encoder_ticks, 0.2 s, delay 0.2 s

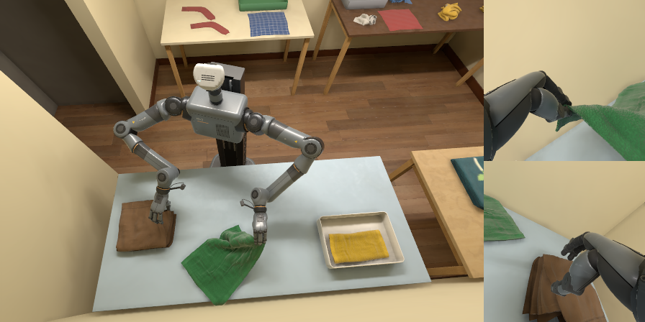R joints 53 65 -69 124 18 -72 88, 597 -134 159, 25 -1 -97, 97 -7 25, 62, tips 17 8 124, 27 86 125, 6 86 125, -16 86 121. L joints 64 93 -106 119 -30 -62 135, 598 355 168, 67 20 -72, -69 -19 -70, 0, tips 16 -36 125, 24 -52 125, 6 -52 126, -13 -48 121. Torso joints 649. Base. Camera 787 334 1329, -45 -13 -88, -27 96 0
2650,2784,1258,3462,2255,1230,3051,62,17,8,124,27,86,125,6,86,125,-16,86,121,2775,3109,847,3402,1704,1341,3590,0,16,-36,125,24,-52,125,6,-52,126,-13,-48,121,649,0,0,2048

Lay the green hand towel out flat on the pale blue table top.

2650,2783,1258,3459,2254,1232,3051,62,17,8,124,28,87,125,6,85,125,-17,86,121,2774,3108,847,3402,1702,1338,3587,0,19,-54,119,23,-43,122,6,-46,123,-13,-48,121,649,-90,-4,2104
